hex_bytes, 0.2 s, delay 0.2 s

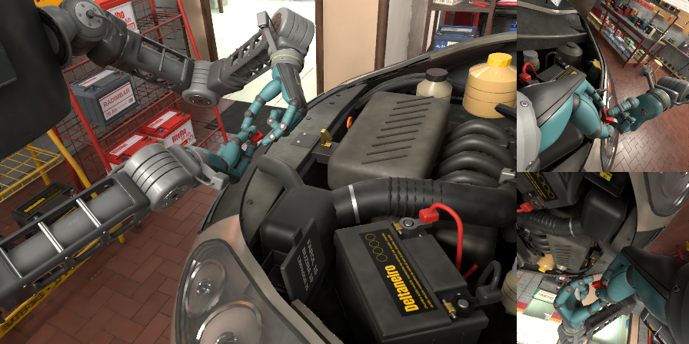R -49 378 642, 56 -26 79, 2 95 30, 0, tips 15 37 124, 17 56 125, 6 45 63, -10 43 56. L -37 374 650, -70 57 -44, -64 -21 74, 25, tips 15 -18 124, 15 -73 125, 6 -44 74, -10 -40 66. Camera 1367, -6 58 81, 100 10 0

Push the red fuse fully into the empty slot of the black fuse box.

800800800800800800FE78008008008008008008008008008008008007F980880082AA757F1C3780081A8008017E28008017F67F78008087F8
